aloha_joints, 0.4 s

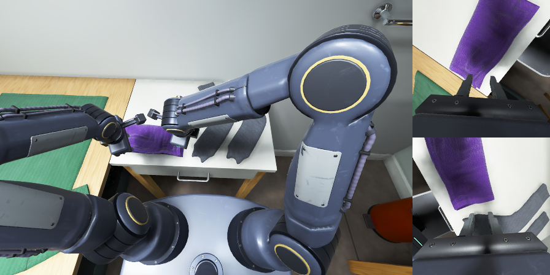R joints -45 41 10 108 -49 46 11, 365 89 879, 32 1 -95, 92 -22 31, 30. L joints 34 0 24 138 -46 30 -39, 327 293 875, 27 9 -96, -87 -41 -28, 40. Torso joints 448. Base. Head 3 60. Camera 37 5 1445, 50 3 -87, 5 -100 0
[0.590, -0.008, 0.421, 2.403, -0.809, 0.522, -0.684, 0.37, -0.781, 0.719, 0.169, 1.892, -0.851, 0.803, 0.196, 0.28, 0.448, 0.000, 0.000, 0.000, 0.053, 1.051]

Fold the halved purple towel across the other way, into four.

[0.378, 0.243, 0.633, 2.292, -0.944, 0.851, 0.247, 0.37, -0.534, 0.685, 0.116, 1.803, -0.765, 0.751, 0.095, 0.28, 0.449, 0.000, 0.000, 0.000, 0.054, 1.051]
